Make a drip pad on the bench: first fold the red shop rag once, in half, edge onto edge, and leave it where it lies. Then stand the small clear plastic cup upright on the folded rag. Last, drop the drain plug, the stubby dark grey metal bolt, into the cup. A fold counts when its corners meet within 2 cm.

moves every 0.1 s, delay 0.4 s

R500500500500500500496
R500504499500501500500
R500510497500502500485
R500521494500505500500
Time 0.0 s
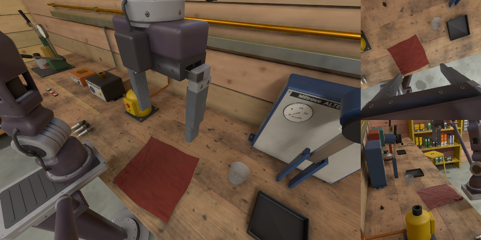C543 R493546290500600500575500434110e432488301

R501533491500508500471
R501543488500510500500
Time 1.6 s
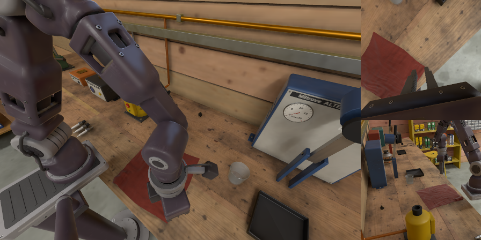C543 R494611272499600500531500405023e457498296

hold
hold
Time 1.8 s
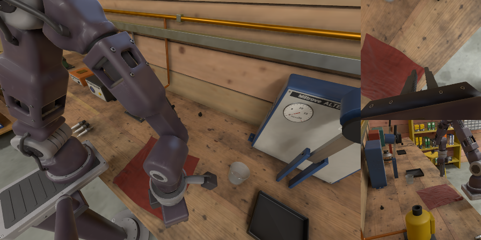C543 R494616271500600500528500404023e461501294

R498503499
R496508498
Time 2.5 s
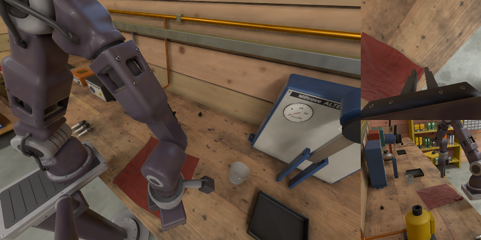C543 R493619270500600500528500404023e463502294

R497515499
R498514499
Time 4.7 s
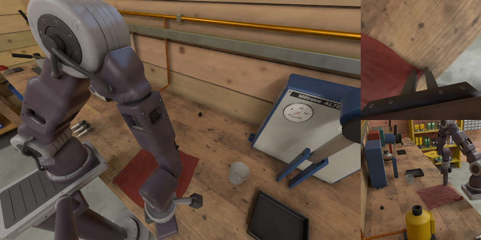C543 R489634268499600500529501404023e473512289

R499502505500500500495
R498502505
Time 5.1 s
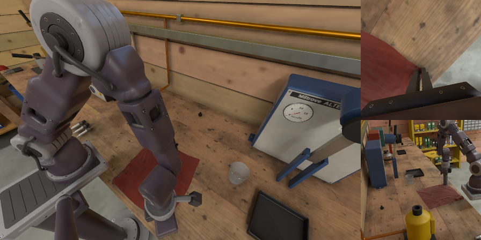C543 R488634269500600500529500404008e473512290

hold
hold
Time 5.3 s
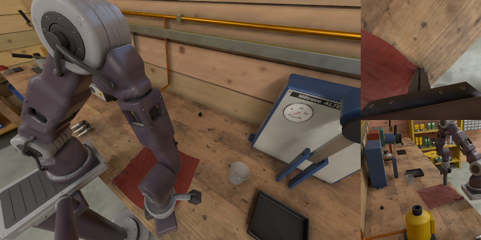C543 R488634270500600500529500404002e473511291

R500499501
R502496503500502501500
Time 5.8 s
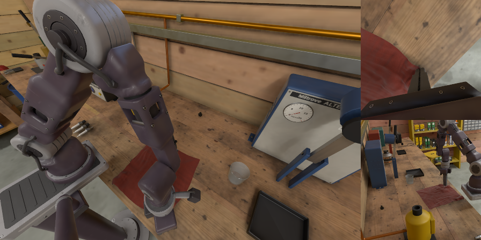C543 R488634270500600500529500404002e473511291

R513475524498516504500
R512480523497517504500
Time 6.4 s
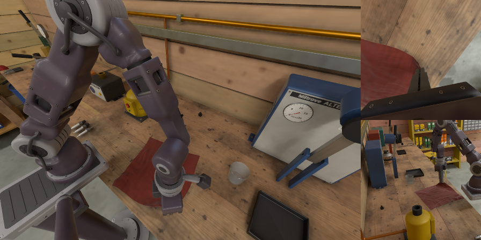C543 R492625279495600498511499401002e470508305

R511496520496518504500
R511498520496518504500
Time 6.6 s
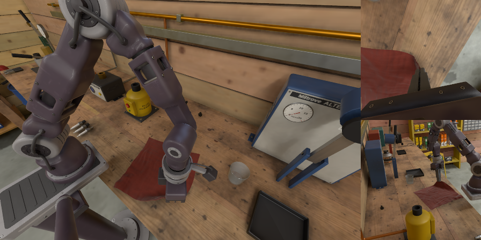C543 R495621283492600496498496400002e469508311

R510500520496518504500
R510502520496518504500
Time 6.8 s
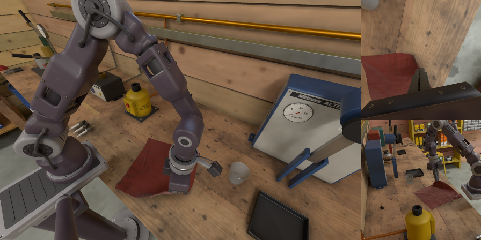C543 R497620287488599495485493401002e470509316

R510503519495518503500
R510504517494517503500
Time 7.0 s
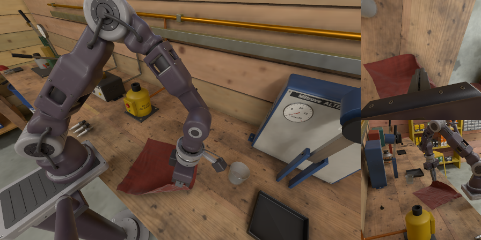C543 R499619291484599494472489405002e471512321

R509505517494517503500
R509506517494517503500
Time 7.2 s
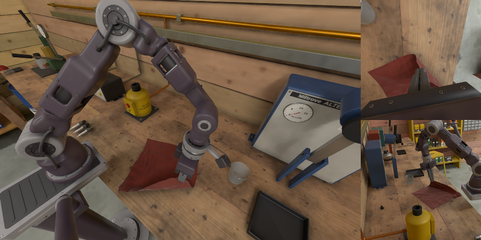C543 R501619295480598493460485410002e472515324

R509506516493517503500
R509506516493517503500
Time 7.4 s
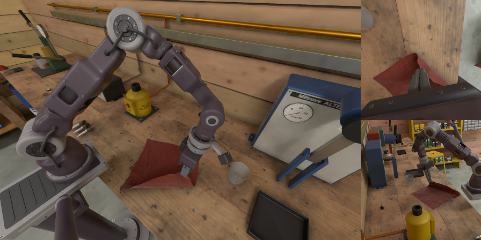C544 R505617305477597492450481416002e475517333

R509507517493518502500
R509508517494517502500
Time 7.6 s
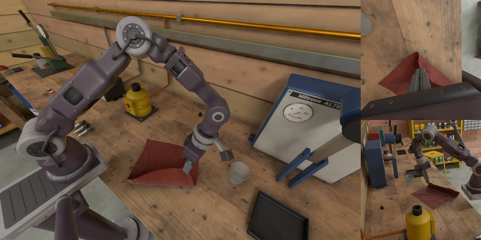C543 R506620303473596490439475424002e476523331

R508508515494516503500
R507507513495514502500
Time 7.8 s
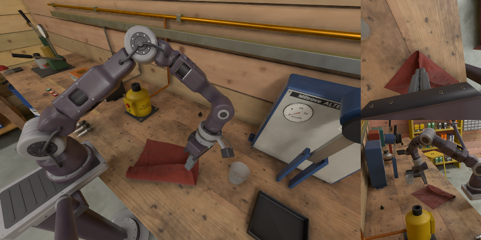C543 R508621307470595489431470434002e478527334

R505505510496510501500
R504503507498507501500
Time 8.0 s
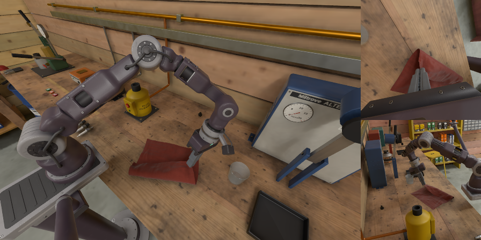C543 R509623310466593488424465445002e480532336

R502502503
R501501501500501500500
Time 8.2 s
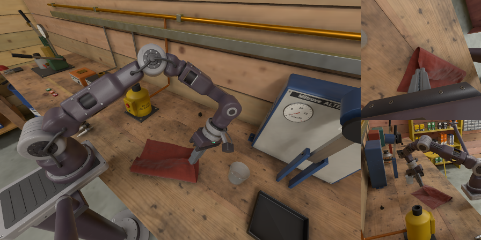C543 R511624314463592488419461457002e482537337

R500500500
hold
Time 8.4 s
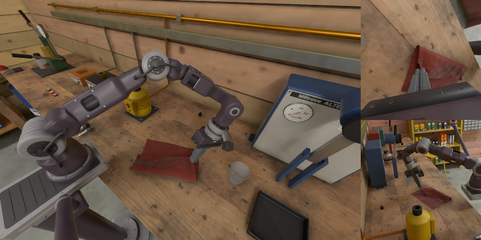C543 R512625316461591488416459464002e483540337

hold
hold
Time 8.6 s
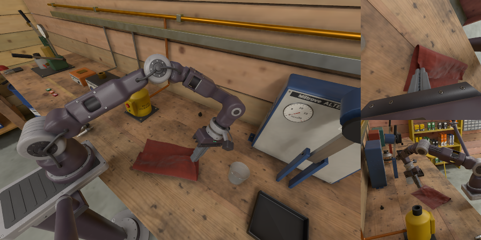C544 R514624322460591488416458466002e485540342

R501501504500499500500
R503503509500498500500
R505505515499496500500
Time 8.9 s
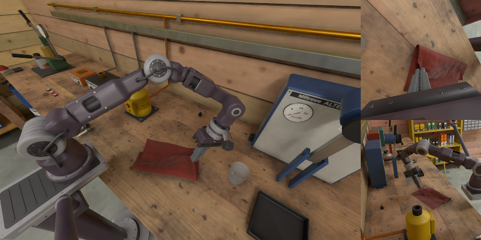C543 R513626317460591488415458468002e484542337

R506507520499494500500
R507507522499493500500
R508507523499494500500
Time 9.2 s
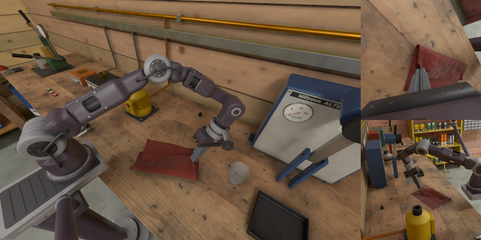C543 R513626317460591488415458467002e484542337

R508508523499494500500
R507508522499494500500
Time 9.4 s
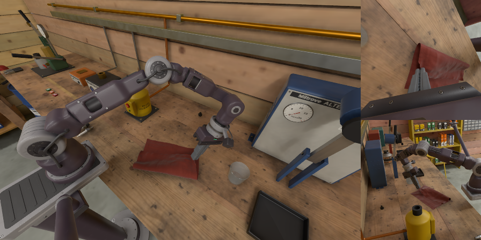C544 R515625326460591486417458464002e484542344

R506506517499495500500
R504504511500497500514
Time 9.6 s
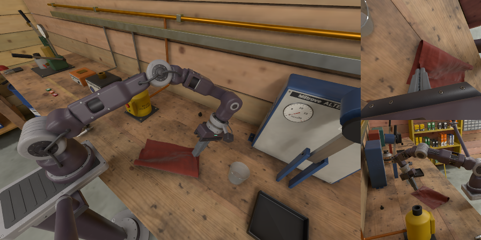C543 R516629325461591484418458461002e484547340

R502502506
hold
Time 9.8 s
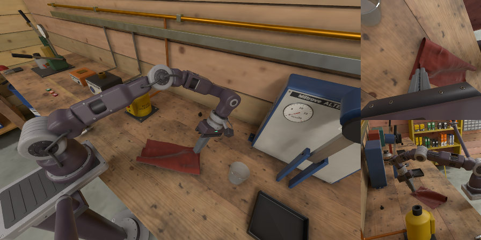C543 R517630330462590481420457458002e484551342

R500500500500500500500
hold
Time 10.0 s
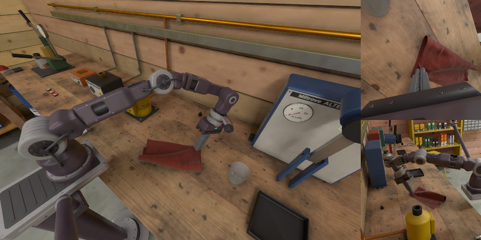C543 R519631334462590478422457455002e484555343

hold
R501499500
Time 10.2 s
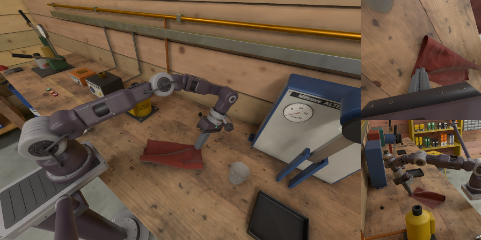C543 R519632335462590478422457454002e485557343

R503493501
R504487503
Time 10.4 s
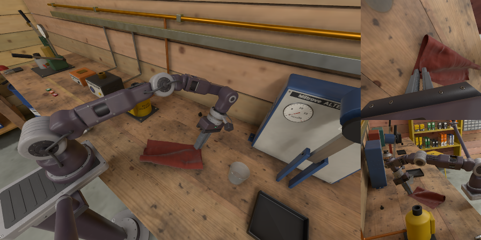C543 R519632335462590478422457454016e485557343

R500478505500498500500
R495473505501496500500
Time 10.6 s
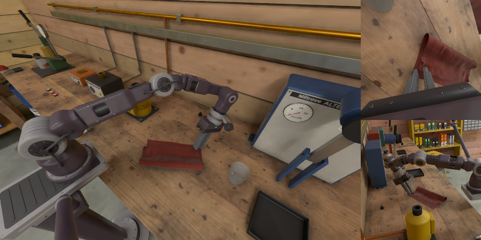C543 R519632335462590478422457454016e485557343

R491480503503490499500
R489491501505485499500
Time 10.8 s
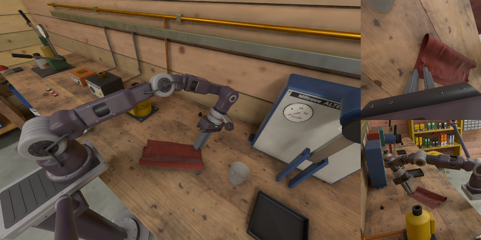C543 R520631335463590478422457454016e485557343

R484497501506482499500
R480498500506482499503e473470517
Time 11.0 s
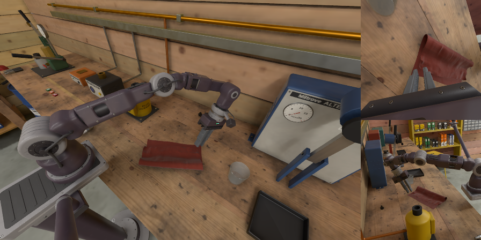C544 R521625342463590477424457452016e485553348

R477497500505481498500e471470516
R476497500505481498500
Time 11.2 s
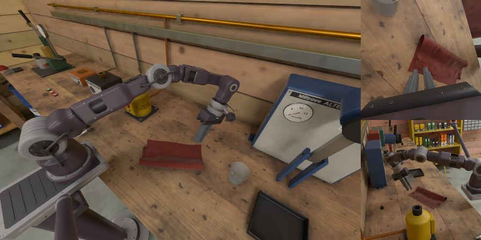C544 R519620343465591477426458447016e482547350

R475498500505482499500
R476498500505482499500
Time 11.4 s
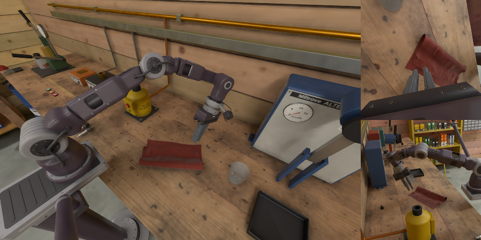C544 R516619343469592477434462436016e477540353

R476497500505482499500
R476497500505482499500
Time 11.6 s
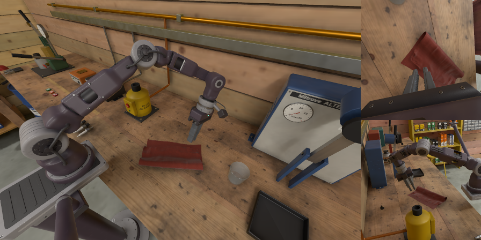C543 R509620337475594477445466424016e468532352

R476498500506482499500
R476498500506482499500
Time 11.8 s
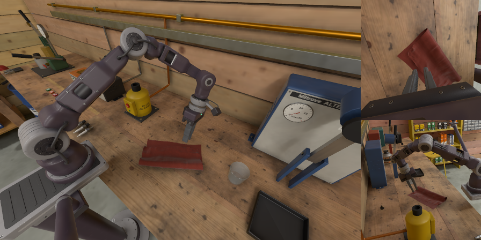C543 R505620337478595478452469418019e465529353

R476497501505482499503
R475497501505482499500
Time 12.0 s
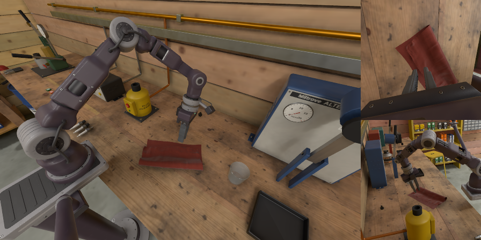C543 R500620337482596479464473411019e460523353

R476497501505482499500
R476497501505482499500
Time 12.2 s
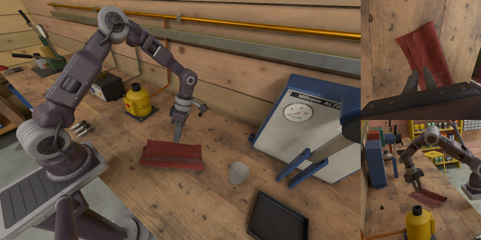C543 R494619337487597482479479404019e452515351

R476497501506482499500
R475498501506482499500
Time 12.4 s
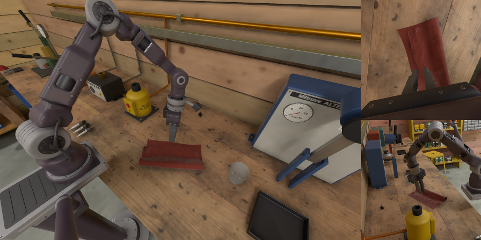C543 R490619338489598483489482402019e450513350

R475498501506482499500
R476497501505482499500
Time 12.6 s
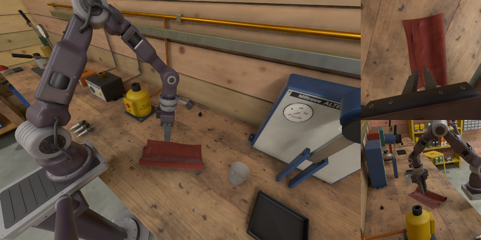C543 R485618338493599486502486401019e446509348

R477497501505483499500
R480498501504485500500
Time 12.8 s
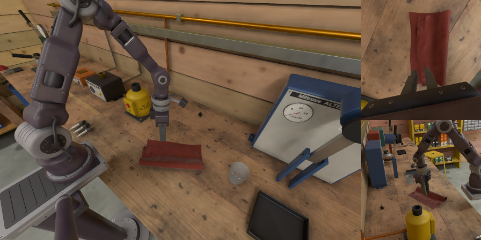C543 R479618338495599489515490402022e442504345

R485499500503489500500
R490499500502494500500
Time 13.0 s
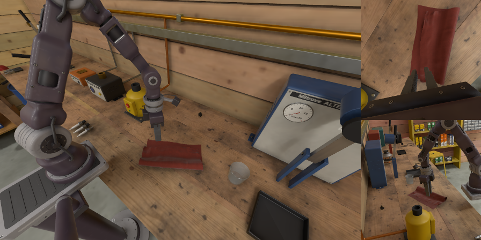C543 R474617338498600493528494404022e439501342

R496499500501497500500
hold
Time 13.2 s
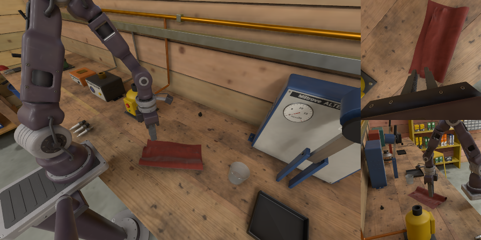C543 R469617339500600497541497409022e436498338

R500500500
hold
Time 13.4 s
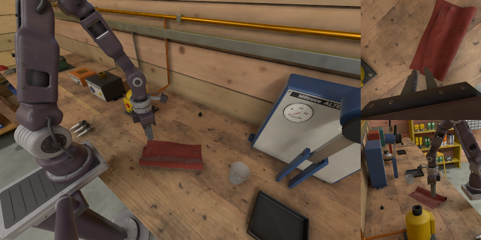C543 R466616339500600499549499413022e434496336

hold
R499502500500499500500
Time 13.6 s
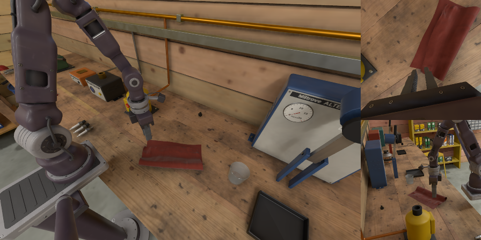C543 R465616339500600500551500414022e434496335

R497505499500496500500
R495509498500491500500
R494512497501487500503
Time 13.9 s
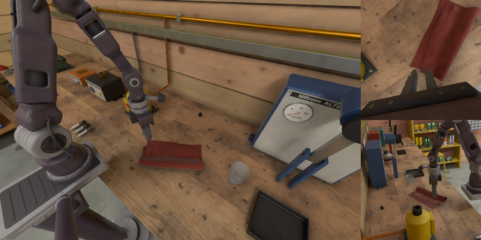C543 R465616339500600500551500414022e434496335

R492515497501485501500
R492515497500484501500
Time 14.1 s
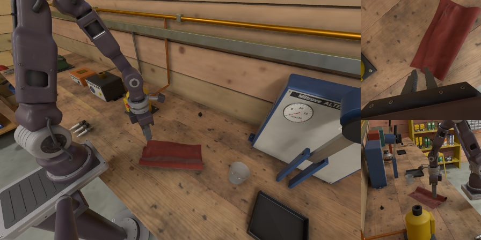C543 R464617339500600500553500415022e434496335

R494514497500485500500
R495514498500488500500
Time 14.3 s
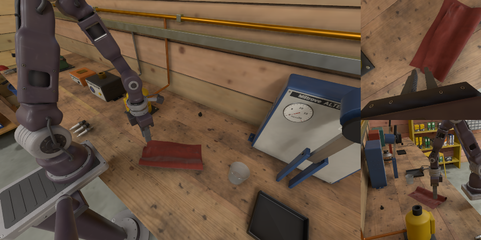C543 R463619338500600500559500419022e435496335

R496516498500493500500
R496518498
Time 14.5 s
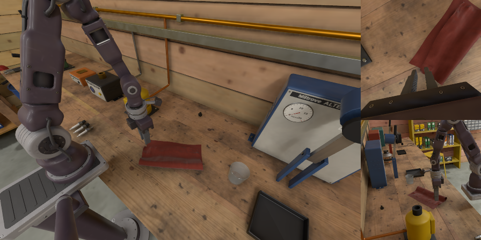C543 R461622338499600500568501426024e438498336

R497517499
R499514500
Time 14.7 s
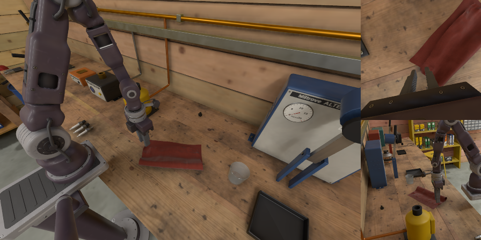C543 R460626337500600500576501435025e442500338

R500508500
hold
